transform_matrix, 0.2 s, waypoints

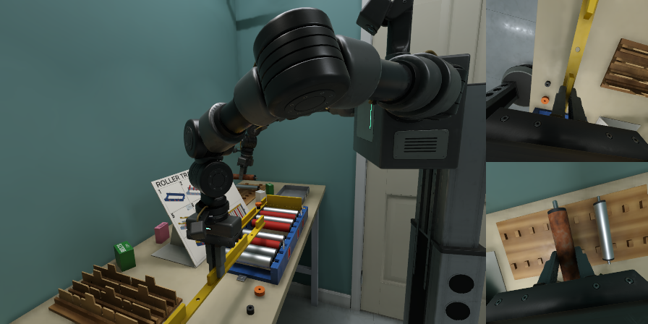R 665 -454 119, 24 -4 -97, -18 -98 0, 31. L 509 413 130, 0 0 -100, 98 -18 0, 7. Base. Camera 327 861 452, 24 -95 -18, -97 -23 -5
right matrix: 0.954 -0.177 0.241 0.665 -0.173 -0.984 -0.040 -0.454 0.244 -0.003 -0.970 0.119; gripper: 0.031
left matrix: 0.182 0.983 0.003 0.509 0.983 -0.182 0.000 0.413 0.000 0.003 -1.000 0.130; gripper: 0.007
base: 0.000 0.000 0.000

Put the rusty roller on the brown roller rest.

right matrix: 0.952 -0.177 0.252 0.681 -0.172 -0.984 -0.043 -0.468 0.255 -0.002 -0.967 0.081; gripper: 0.016
left matrix: 0.182 0.983 0.002 0.509 0.983 -0.182 -0.003 0.413 -0.003 0.003 -1.000 0.130; gripper: 0.000
